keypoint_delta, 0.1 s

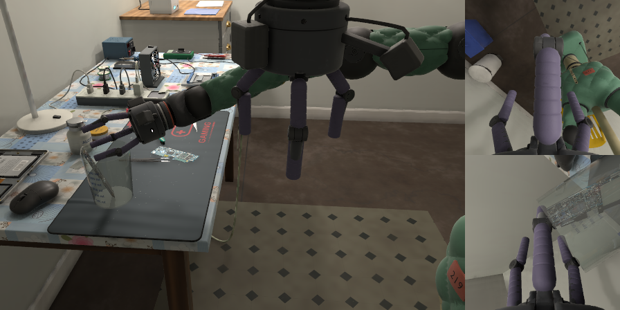R -294 377 703, -89 20 -42, 18 98 8, 59. L 61 197 355, 0 100 0, 8 0 100, 102. Camera 528, 0 50 87, 100 0 0

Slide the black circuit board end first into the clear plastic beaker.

R510475505492460497506539502 L500500500500500500500500500
